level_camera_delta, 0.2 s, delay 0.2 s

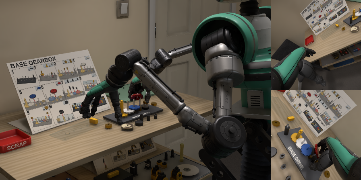R 17 513 1615, 0 100 -1, -93 0 38, 41, tips 15 9 124, 15 86 126, 6 44 80, -10 40 66, -22 40 59. L -95 406 1099, 0 100 0, 80 0 -59, 96, tips 15 12 123, 21 -106 124, 4 -106 125, -13 -107 122, -28 -104 102. Base. Camera 580, 0 28 96, 100 0 0

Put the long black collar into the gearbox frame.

R504460463500494500492t500511500i500502500m500500496r500500499l501499501 L500500499500500500500 B500500500
